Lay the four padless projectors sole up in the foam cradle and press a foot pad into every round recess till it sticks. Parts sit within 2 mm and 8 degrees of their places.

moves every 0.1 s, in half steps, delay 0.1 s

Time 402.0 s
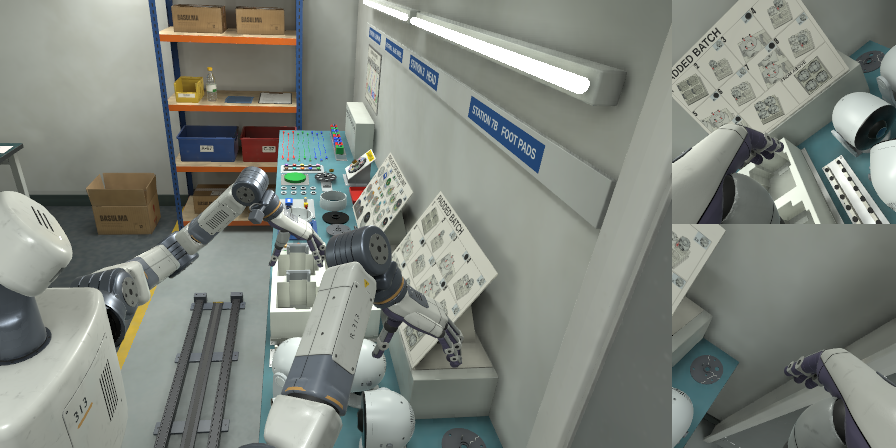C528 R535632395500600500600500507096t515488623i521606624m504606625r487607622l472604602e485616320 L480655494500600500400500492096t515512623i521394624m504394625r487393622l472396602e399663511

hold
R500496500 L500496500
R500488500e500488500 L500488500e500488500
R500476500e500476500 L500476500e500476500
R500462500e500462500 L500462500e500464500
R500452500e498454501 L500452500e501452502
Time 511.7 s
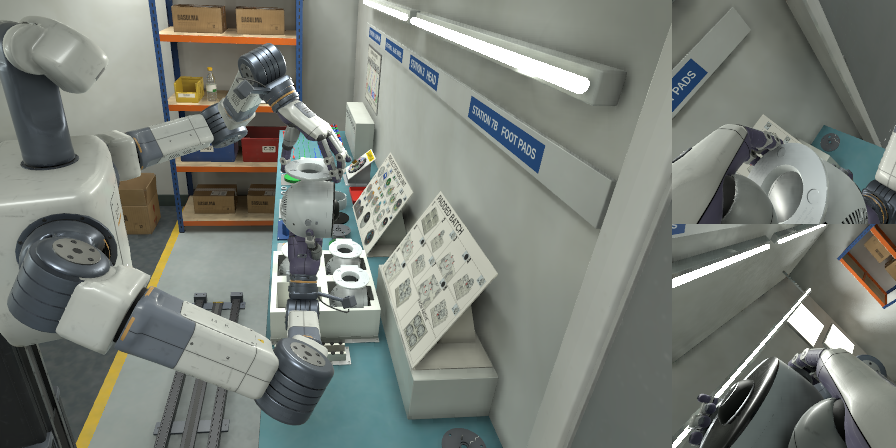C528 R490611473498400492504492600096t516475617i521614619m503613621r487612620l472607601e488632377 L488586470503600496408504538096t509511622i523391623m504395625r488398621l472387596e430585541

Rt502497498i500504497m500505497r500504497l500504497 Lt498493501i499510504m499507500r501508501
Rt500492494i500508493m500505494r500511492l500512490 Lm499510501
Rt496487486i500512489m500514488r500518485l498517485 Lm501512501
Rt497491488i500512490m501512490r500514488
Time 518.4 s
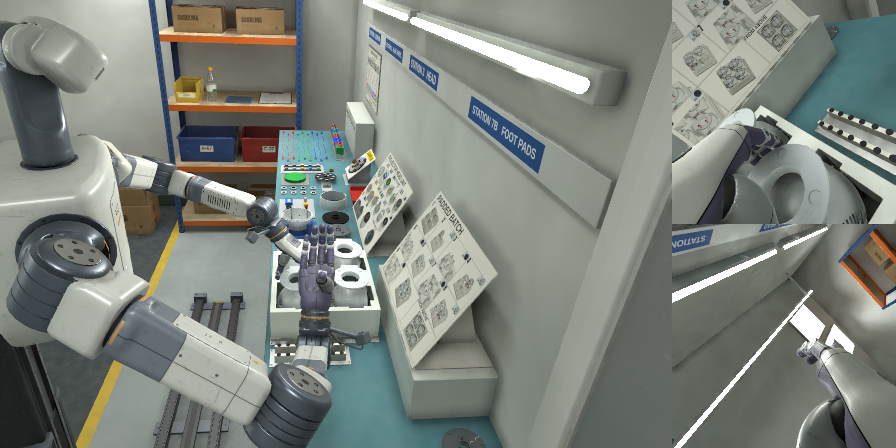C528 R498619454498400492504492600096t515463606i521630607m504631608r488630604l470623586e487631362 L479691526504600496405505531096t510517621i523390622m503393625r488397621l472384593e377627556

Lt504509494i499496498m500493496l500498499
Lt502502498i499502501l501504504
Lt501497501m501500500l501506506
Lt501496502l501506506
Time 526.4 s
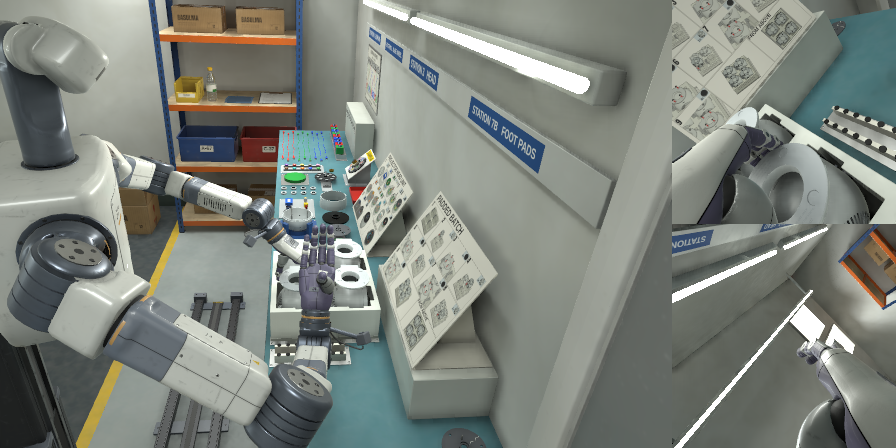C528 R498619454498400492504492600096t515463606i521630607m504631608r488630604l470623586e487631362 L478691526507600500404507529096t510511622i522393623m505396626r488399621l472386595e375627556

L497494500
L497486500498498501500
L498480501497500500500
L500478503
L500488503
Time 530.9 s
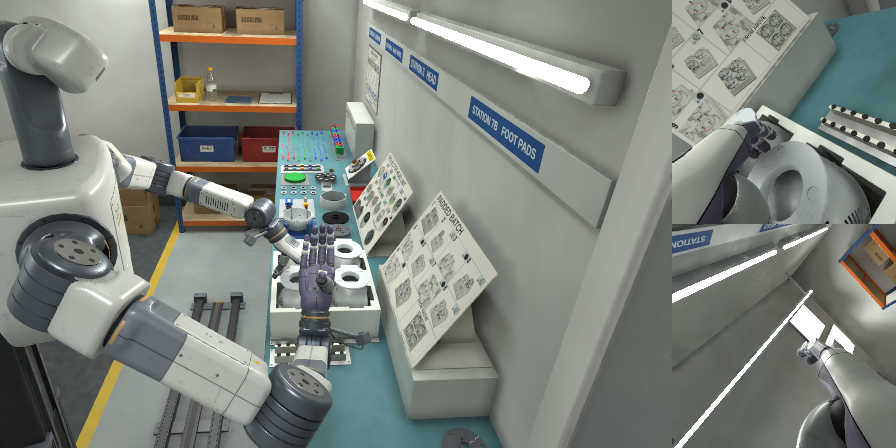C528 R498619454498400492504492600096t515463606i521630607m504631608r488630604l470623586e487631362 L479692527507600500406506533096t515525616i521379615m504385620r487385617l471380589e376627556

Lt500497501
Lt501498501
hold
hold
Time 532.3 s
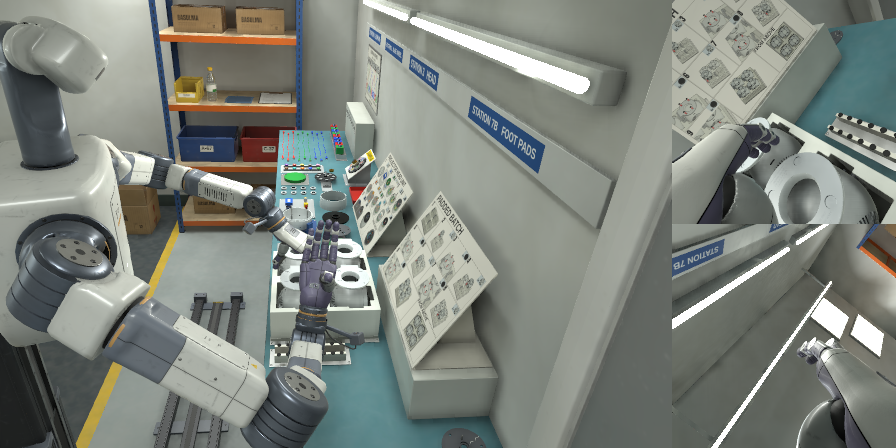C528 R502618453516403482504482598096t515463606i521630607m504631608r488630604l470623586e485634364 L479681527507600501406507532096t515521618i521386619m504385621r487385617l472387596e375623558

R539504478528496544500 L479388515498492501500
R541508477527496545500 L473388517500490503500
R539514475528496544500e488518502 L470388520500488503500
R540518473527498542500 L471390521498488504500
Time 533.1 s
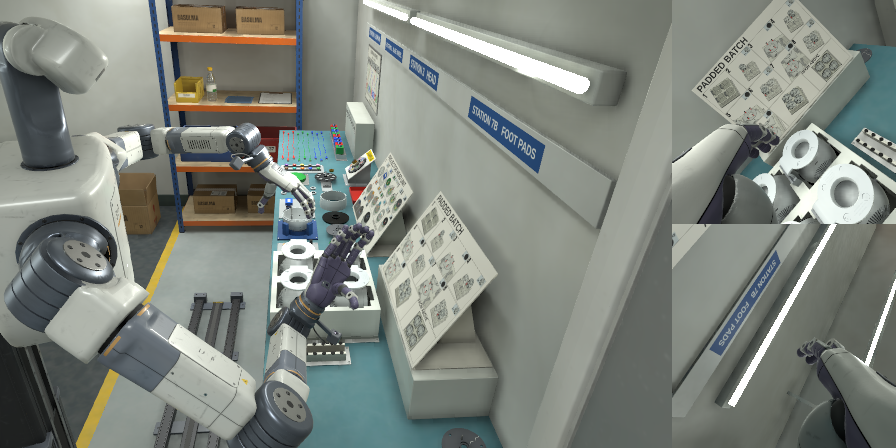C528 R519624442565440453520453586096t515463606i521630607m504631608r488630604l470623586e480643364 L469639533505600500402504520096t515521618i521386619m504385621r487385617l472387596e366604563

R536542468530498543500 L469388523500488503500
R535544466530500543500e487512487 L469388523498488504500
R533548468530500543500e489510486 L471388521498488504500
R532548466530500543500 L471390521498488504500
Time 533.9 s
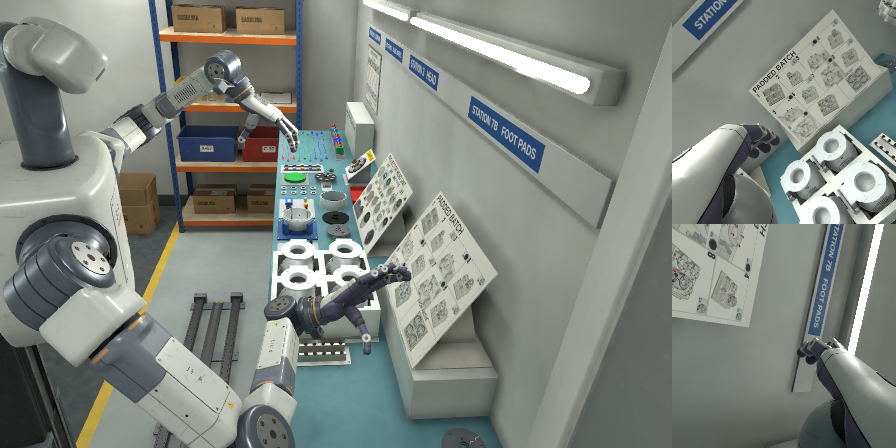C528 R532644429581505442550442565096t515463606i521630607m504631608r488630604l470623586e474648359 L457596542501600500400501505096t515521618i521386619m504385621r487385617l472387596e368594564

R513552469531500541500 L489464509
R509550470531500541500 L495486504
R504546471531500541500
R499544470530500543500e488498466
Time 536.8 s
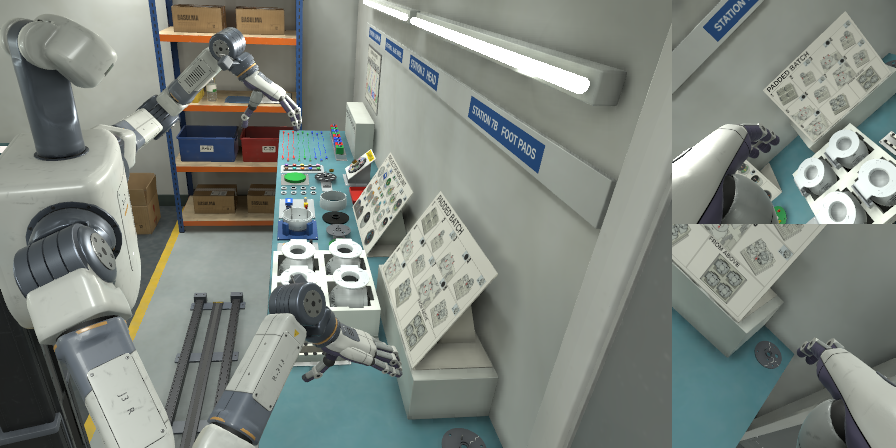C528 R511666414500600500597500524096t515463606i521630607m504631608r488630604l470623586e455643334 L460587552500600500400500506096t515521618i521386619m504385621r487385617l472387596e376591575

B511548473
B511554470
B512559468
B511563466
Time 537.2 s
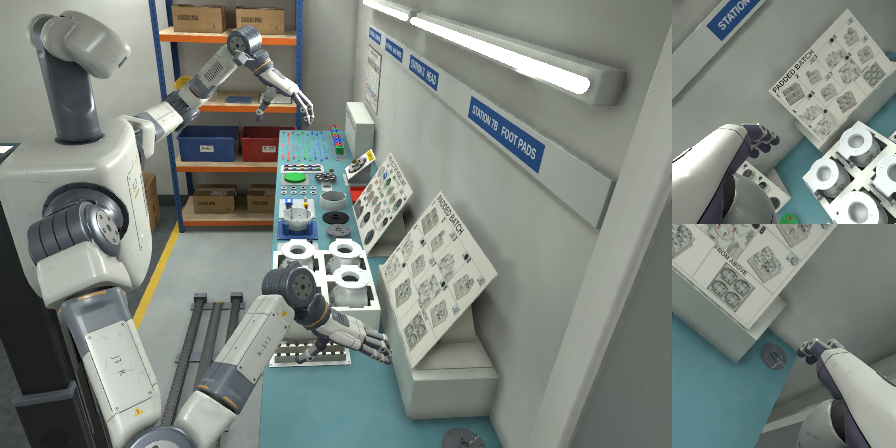C528 R507666424500600500599500516096t515463606i521630607m504631608r488630604l470623586e445643349 L467587566500600500401500514096t515521618i521386619m504385621r487385617l472387596e385591596

B509567464
B508569463
B507571462
B505574461
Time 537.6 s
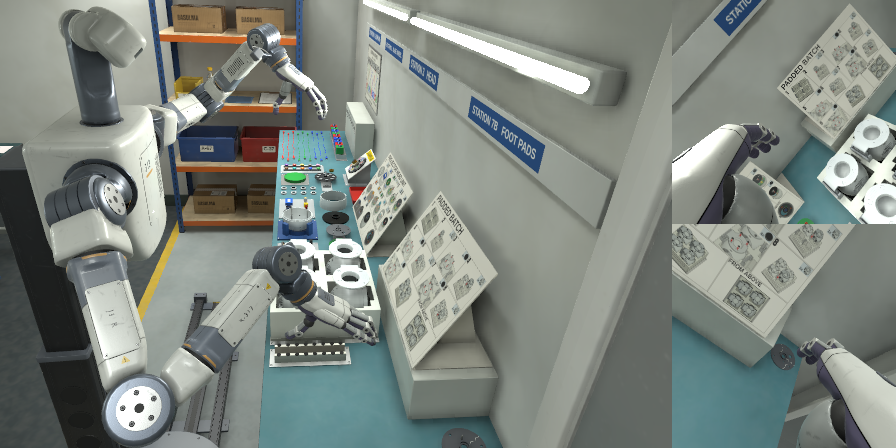C528 R501665439500600500600500505096t515463606i521630607m504631608r488630604l470623586e432643370 L476587585500600500403500525096t515521618i521386619m504385621r487385617l472387596e398591622

B502575461
B500575461
B498575460
B496573461
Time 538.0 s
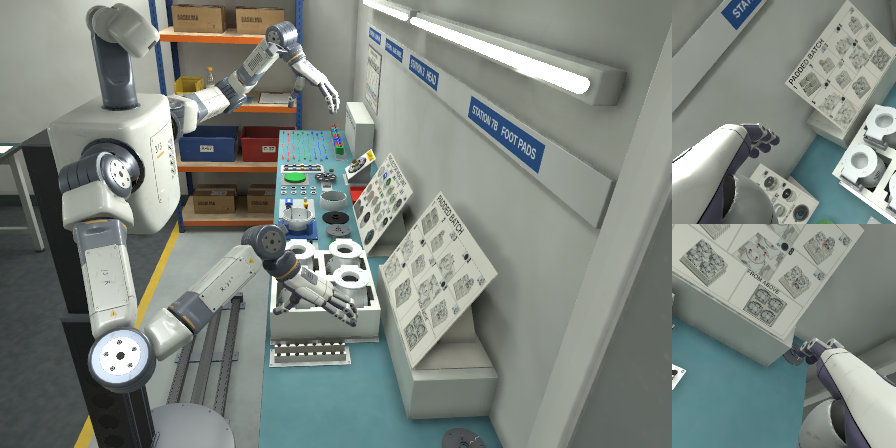C528 R492666456500600500600500494096t515463606i521630607m504631608r488630604l470623586e416643395 L484587604500600500407500536096t515521618i521386619m504385621r487385617l472387596e411591649

B494571462
B493568464
B491564466
B490560467
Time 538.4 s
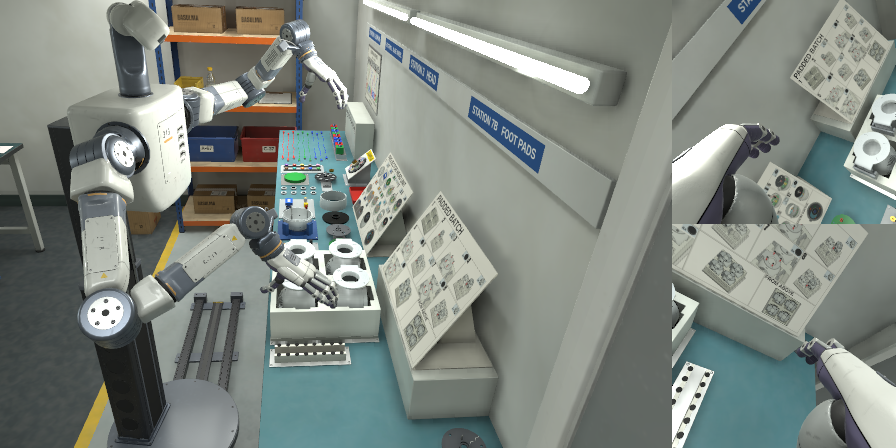C528 R482665473500600500598500483096t515463606i521630607m504631608r488630604l470623586e400643421 L491587620500600500411500546096t515521618i521386619m504385621r487385617l472387596e424591674

B489555469
B489551472
B489546474
B489540477
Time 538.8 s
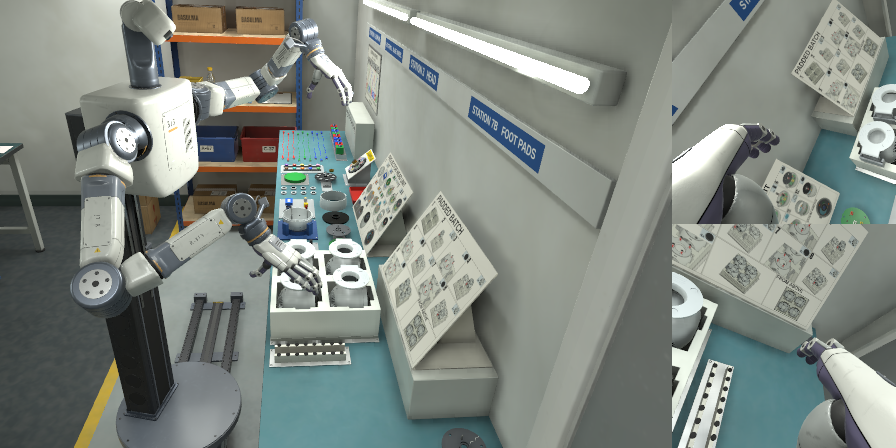C528 R473665486500600500597500474096t515463606i521630607m504631608r488630604l470623586e387643442 L494587632500600500416500553096t515521618i521386619m504385621r487385617l472387596e433591692

B491533481
B492528485
B493521488
B495515491
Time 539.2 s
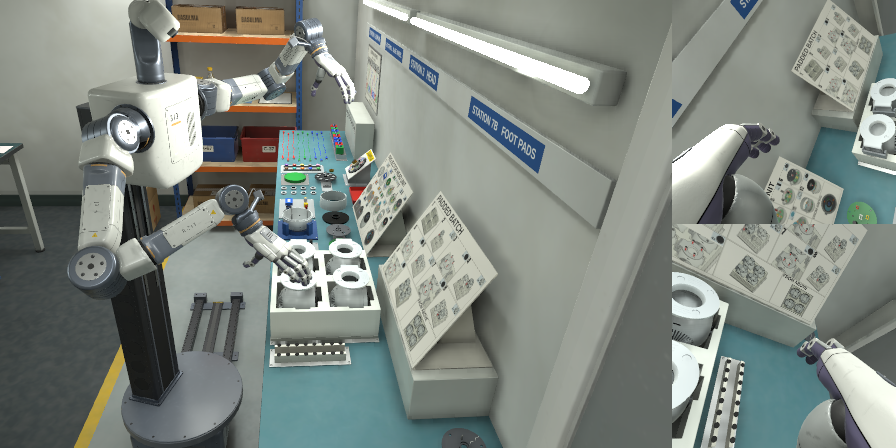C528 R468665494500600500595500469096t515463606i521630607m504631608r488630604l470623586e378643457 L496587639500600499418500558096t515521618i521386619m504385621r487385617l472387596e439591703

B497508495
hold
hold
hold
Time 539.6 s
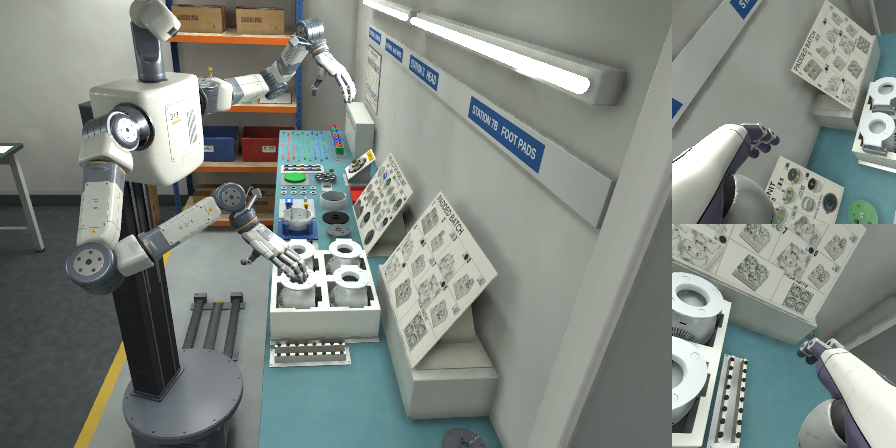C528 R466665496500600500595500468096t515463606i521630607m504631608r488630604l470623586e376643461 L497587641500600499419500559096t515521618i521386619m504385621r487385617l472387596e441591706

hold
hold
hold
hold
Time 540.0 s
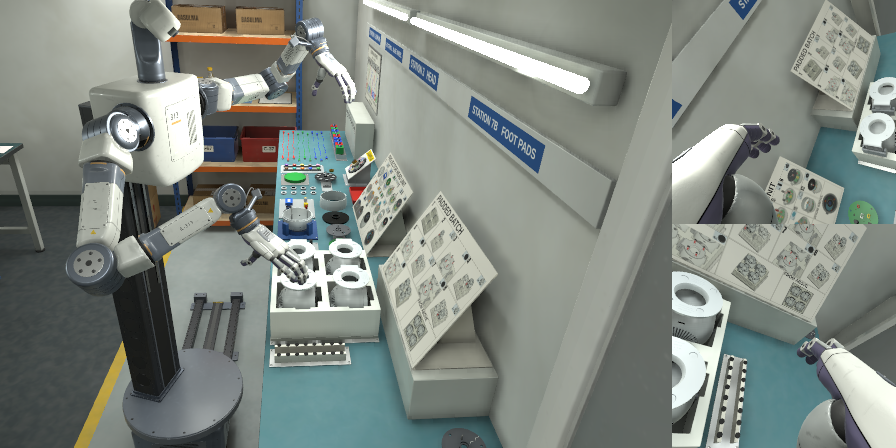C528 R466666496500600500595500468096t515463606i521630607m504631608r488630604l470623586e376643461 L497587640500600500419500559096t515521618i521386619m504385621r487385617l472387596e441591706

hold
hold
Ri500499500m500499500
Rt500504504i499495505m500487504r500495503l499501498
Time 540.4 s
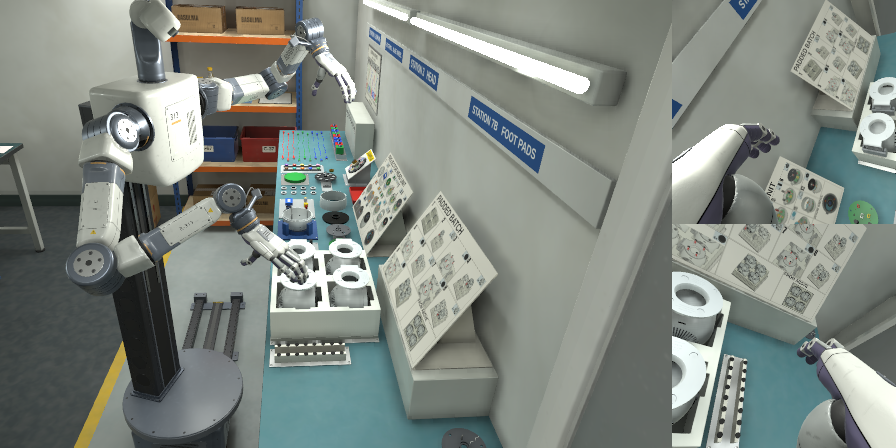C528 R466666496500600500595500468096t515463606i521630607m504631608r488630604l470623586e376643461 L497587640500600500419500559096t515521618i521386619m504385621r487385617l472387596e441591706

Rt501511510i497487511m500449505r499464511l500487511
Rt500518514i495480514m501423483r500424495l505448518
Rt501518512i496481512m502432463r502420467l508422495
Rt502514508m502464465r503449456l507433463
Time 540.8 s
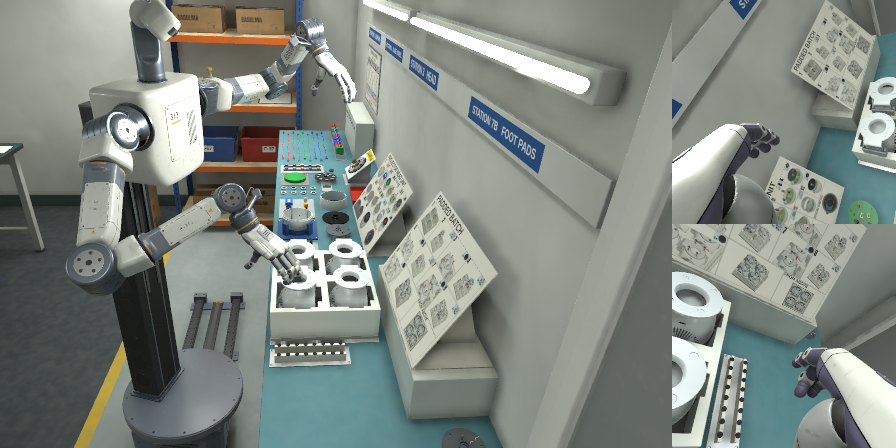C528 R466666496500600500595500468096t515477618i517615619m505565605r487573610l473590606e376643461 L497587640500600500419500559096t515521618i521386619m504385621r487385617l472387596e441591706

Rt501508504i499494503l503467458
Rt499504501m500498494l501494476
Rm500498496r501499494l501500491
R502508499500496500500t499510502i500491502
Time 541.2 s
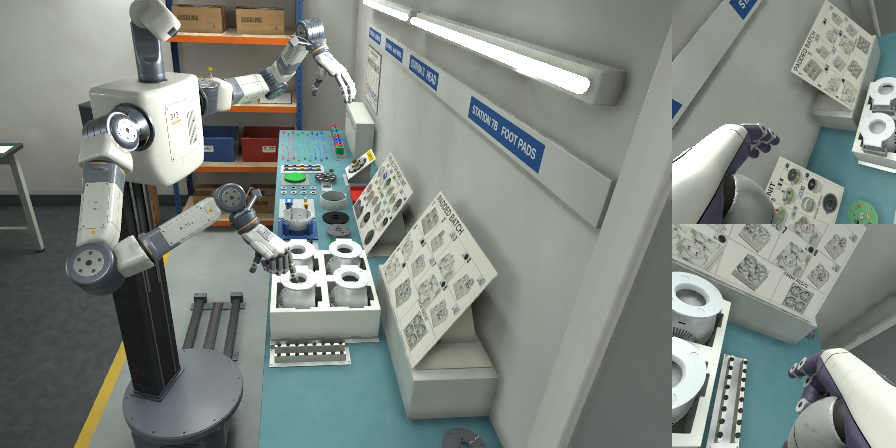C528 R466666496500600500595500468073t516487623i515606624m506545576r490541570l478539563e376643461 L497587640500600500419500559096t515521618i521386619m504385621r487385617l472387596e441591706

R502532493500490500500t500516502i500488502m500499499
R503560487500480497500i500488501
R504584483500472497500t500509500i500489494
R506596479501466494500i500489489
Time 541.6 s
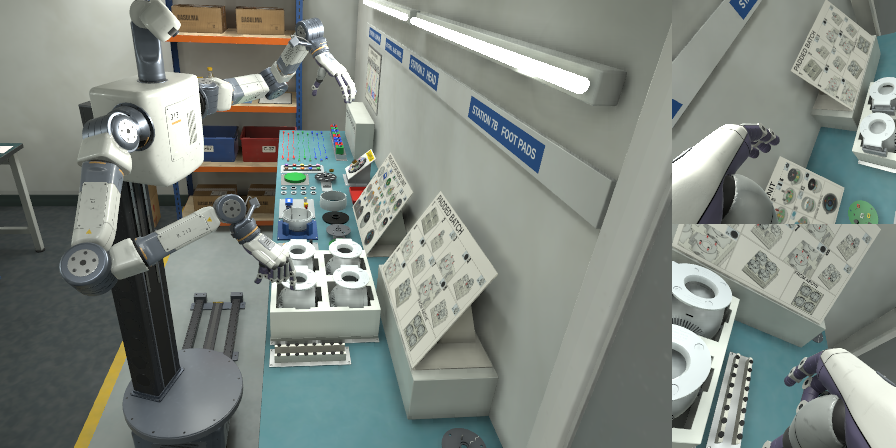C528 R466673495501600500597499476050t515503627i515592626m506543574r490540567l478539560e373643460 L497587640500600500419500559096t515521618i521386619m504385621r487385617l472387596e441591706

R508604478501464494500i501488483
R507606476501464494500t500505493i501490487
R507608476500464497500t501511486i501490493
R508606478500464497500t500511483i501490498
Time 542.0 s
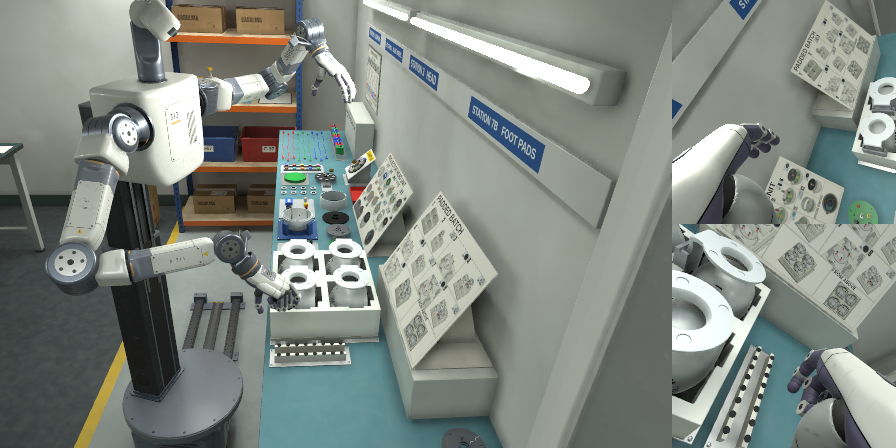C528 R468692490503600500600497499037t516507622i516577608m506543574r490540567l478539560e366642459 L497587640500600500419500559096t515521618i521386619m504385621r487385617l472387596e441591706

R508604478501464494500t500509488i501488500
R508598481501466494500t500509494i501489500
R506582485501476494500t501510498i500495500
R504558492500486497500t501511499i500496500
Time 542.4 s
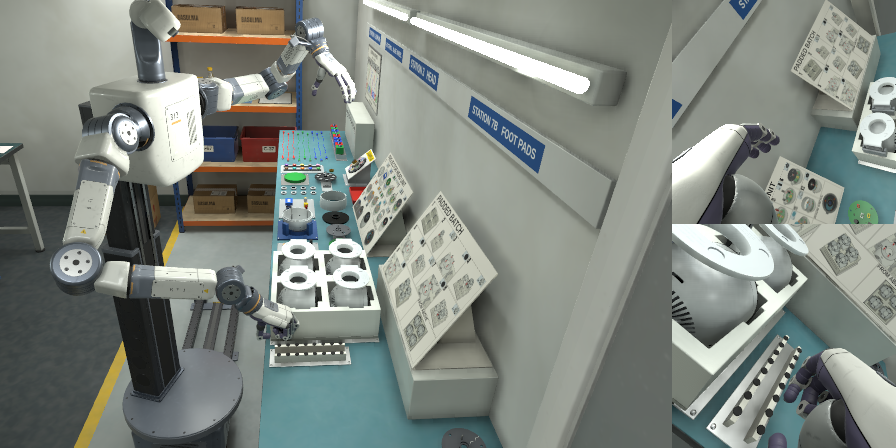C528 R469712487505600501597495522018t516521607i518564608m506543574r490540567l478539560e367642459 L497587640500600500419500559096t515521618i521386619m504385621r487385617l472387596e441591706

R500530497t501508500i500498500
R499510498i500499499r500500499
Rt500496500i501497499m500500498r500500498l500500498
Rt500501500i500499500m500501500r500500499l501500500
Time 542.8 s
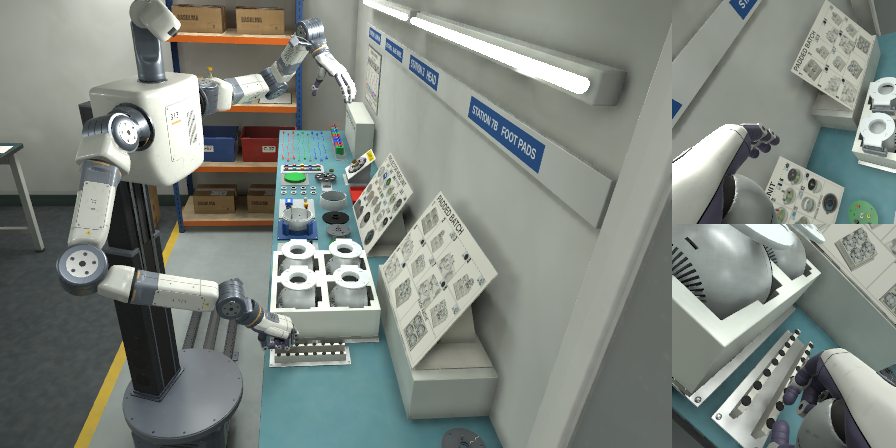C528 R470717486506600502596494526007t517530607i518562608m506543574r490540566l478539560e369643460 L497587640500600500419500559096t515521618i521386619m504385621r487385617l472387596e441591706

Rt500503500
Rt501504500m500500501l500500501
R500504500
R500518500500498500500t500500499i500498499m500500499r500500499l500500499
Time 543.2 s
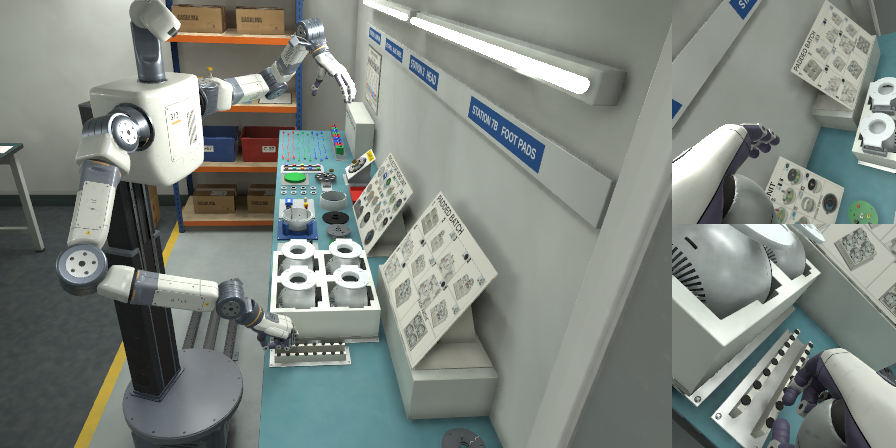C528 R470717486506600502596494526006t518532607i518561608m506544574r491540566l479539560e369643460 L497587640500600500419500559096t515521618i521386619m504385621r487385617l472387596e441591706

R498534501t500501500i500499500m500500501r500500501l501500500
R500536500t500501499i500498499m500500499r499500500l500500499
R500530500m500500499r499500499l500500499
R500518500t500501500i500501500m500500501r499500500l500500501
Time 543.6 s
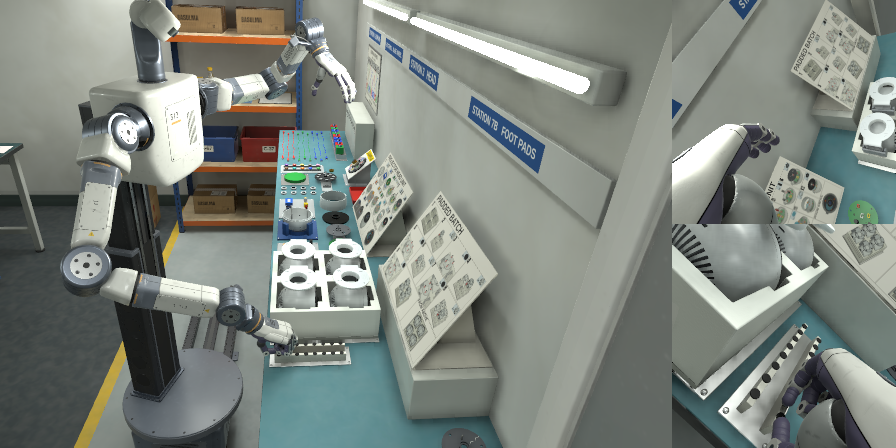C528 R469722486506600502596494527004t518532606i518560608m506543574r490540566l479539559e370645461 L497587640500600500419500559096t515521618i521386619m504385621r487385617l472387596e441591706

Rm500500501r500500501l500500501
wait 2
Rt500500501
Rt500504501i500495500
hold
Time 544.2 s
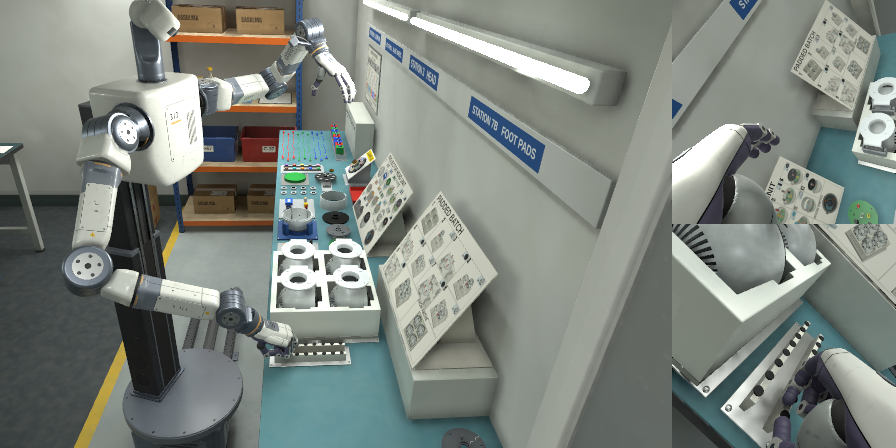C528 R469724486506600502596494527004t517533606i518561608m506543574r490540566l478539560e370645462 L497587640500600500419500559096t515521618i521386619m504385621r487385617l472387596e441591706

hold
Rt500498500i500495500
Rt500499499i500498499r500500499l501500499
Rm500500498r500501498l501500498
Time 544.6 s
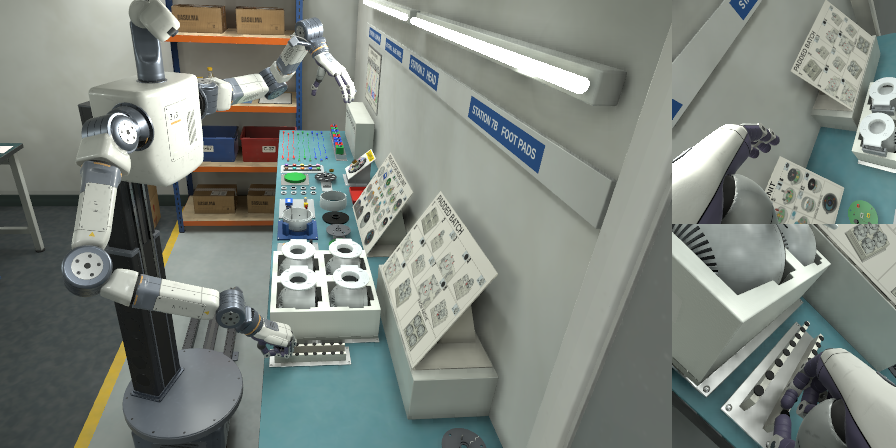C528 R469724486506600502596494527000t517535606i518557608m506543574r490540566l478539560e370645462 L497587640500600500419500559096t515521618i521386619m504385621r487385617l472387596e441591706

Rt500501500i500499499
Rm500500498r500501498l500500498
Rm500500498r500500498
hold
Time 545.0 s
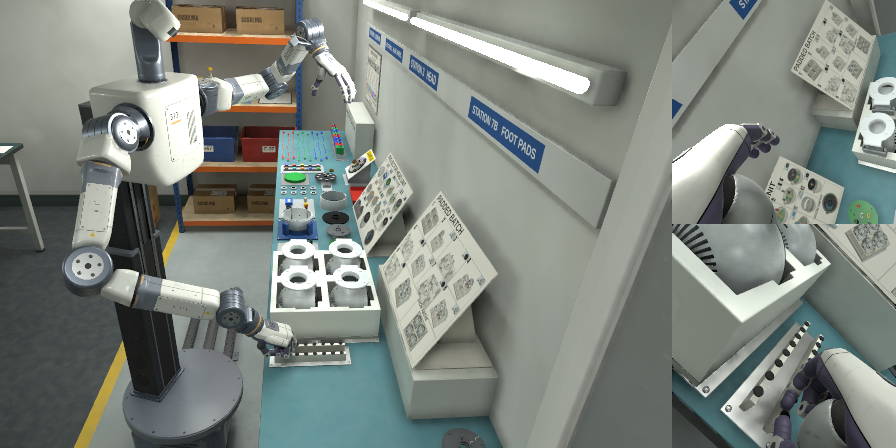C528 R470724486506600502596494527000t517534606i519556608m506543572r490541564l479539558e370645462 L497587640500600500419500559096t515521618i521386619m504385621r487385617l472387596e441591706

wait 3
R500502500
R500500500
hold
hold
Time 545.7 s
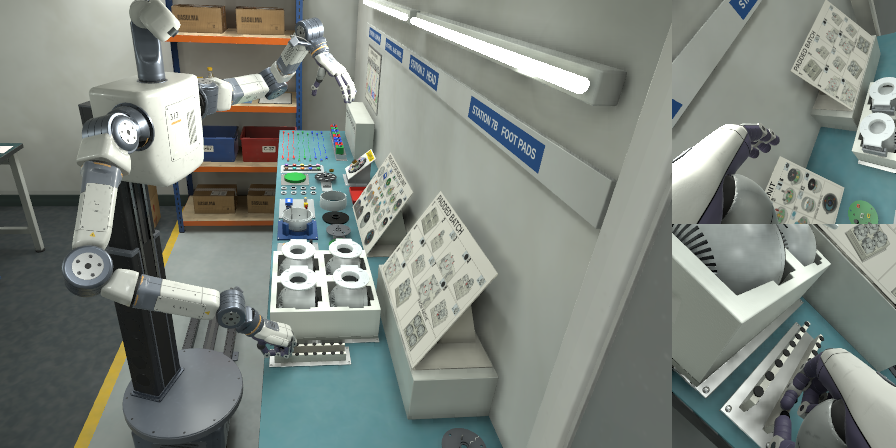C528 R470724486506600502596494527000t517535606i519556608m506543571r490540563l479539557e370645462 L497587640500600500419500559096t515521618i521386619m504385621r487385617l472387596e441591706

R500498500
hold
R500496500t501502499l500501499
R500494500
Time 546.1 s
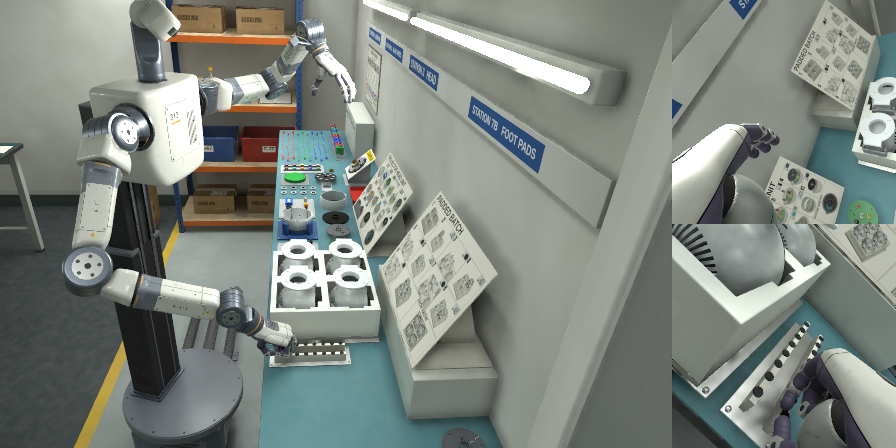C528 R469724486506600502596494527000t517534606i519556608m506543571r490540563l479539557e370645462 L497587640500600500419500559096t515521618i521386619m504385621r487385617l472387596e441591706

R500490500
R500478500
R500460500
R502434499
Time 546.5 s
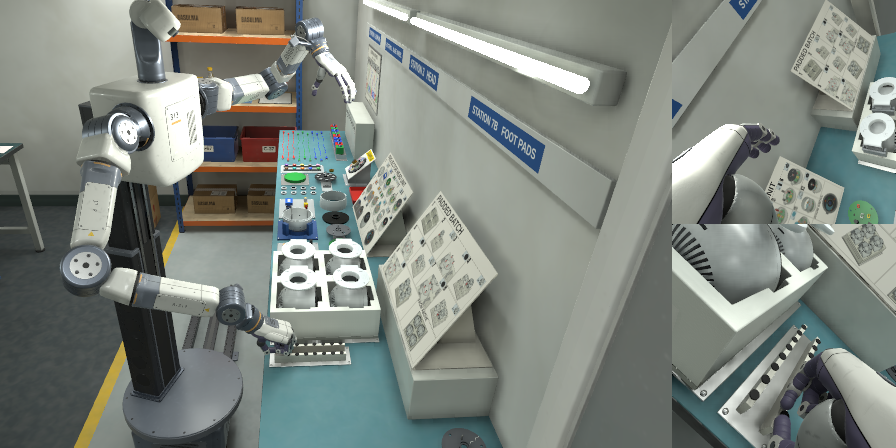C528 R470721486506600502596494527000t518535606i519556608m506543571r490541563l478540556e369644461 L497587640500600500419500559096t515521618i521386619m504385621r487385617l472387596e441591706

R500408500
R502390499
R500382500
R507384512
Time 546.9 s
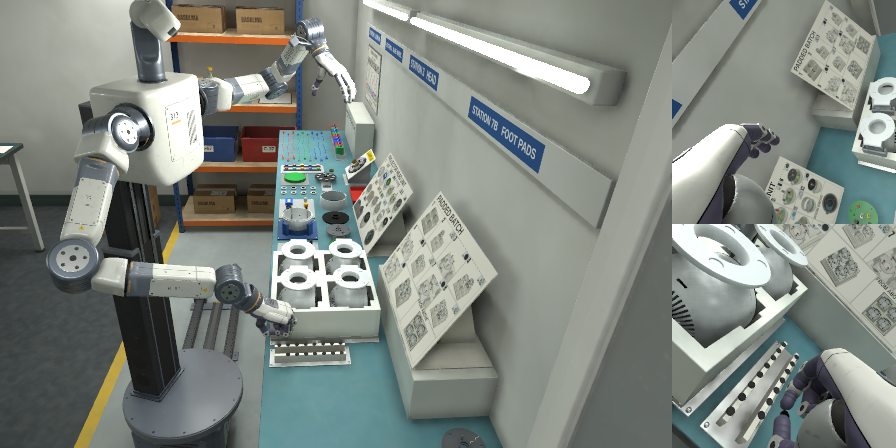C528 R470703486506600501596494526000t518535606i519556608m506543571r490541563l478540556e367638457 L497587640500600500419500559096t515521618i521386619m504385621r487385617l472387596e441591706

R514392533
R527418561
R539446585500500503500
R547476601
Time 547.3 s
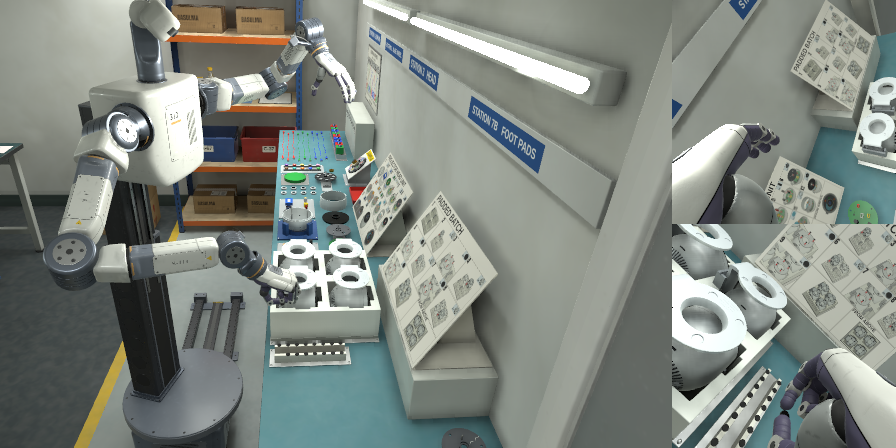C528 R473684493506600501596494527000t518535606i519556608m506543571r490541563l478540556e369634454 L497587640500600500419500559096t515521618i521386619m504385621r487385617l472387596e441591706

R551492606
R550498609
R550500609
R550500611e581538568
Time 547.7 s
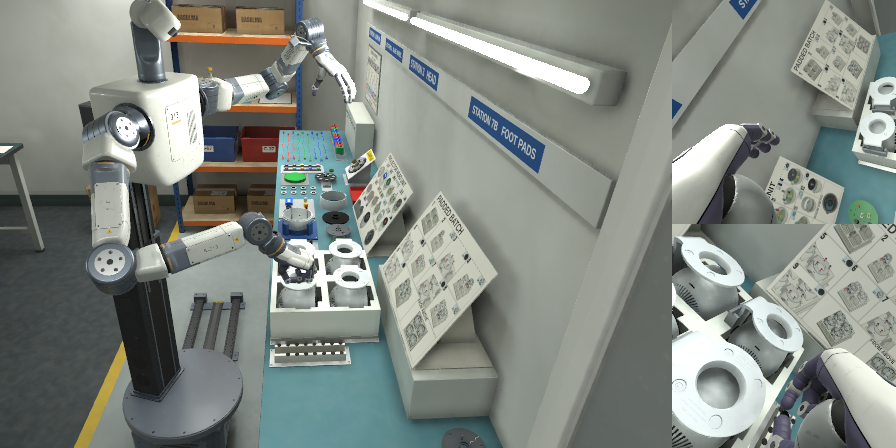C528 R482683513505600501596495527000t518535606i519556608m506543571r490541563l478540556e383644463 L497587640500600500419500559096t515521618i521386619m504385621r487385617l472387596e441591706

R549500610
R550500611500500500500
R550500609
R550500609
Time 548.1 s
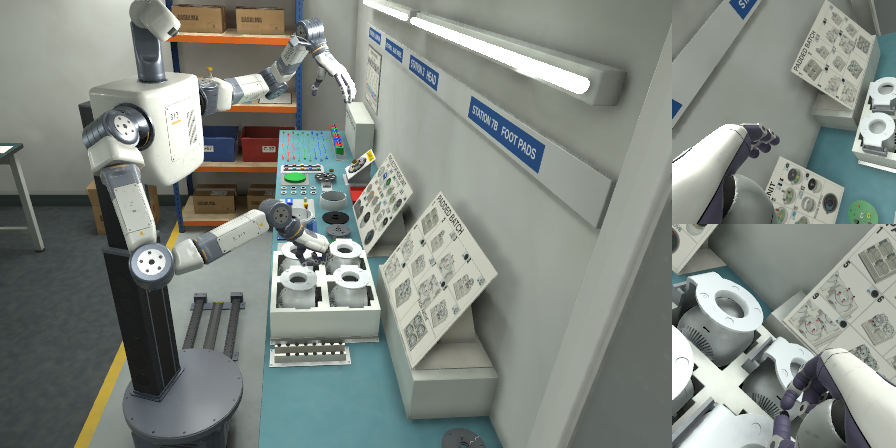C528 R492683535505600501596495526000t518535606i519556608m506543571r490541563l478540556e399650477 L497587640500600500419500559096t515521618i521386619m504385621r487385617l472387596e441591706

R549500607500500500500
R546502607
R547502604
R537512583498500501500
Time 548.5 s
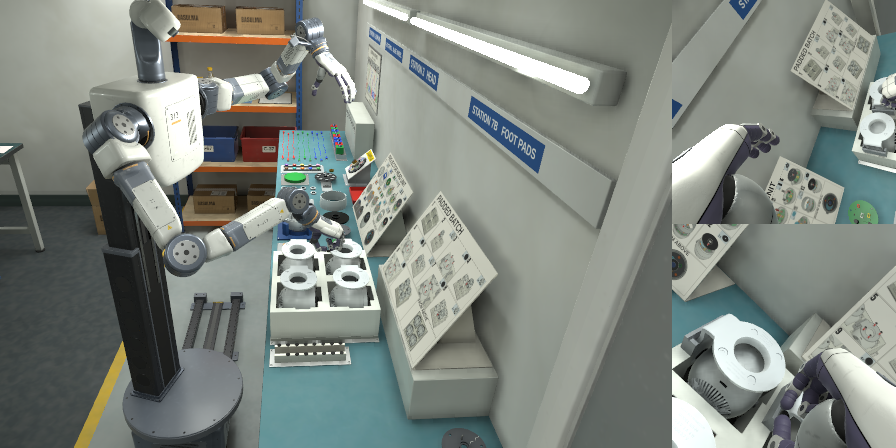C528 R500683552504600502596496526000t518535606i519556608m506543571r490541563l478540556e412653493 L497587640500600500419500559096t515521618i521386619m504385621r487385617l472387596e441591706

R522526549
R508532519
hold
hold
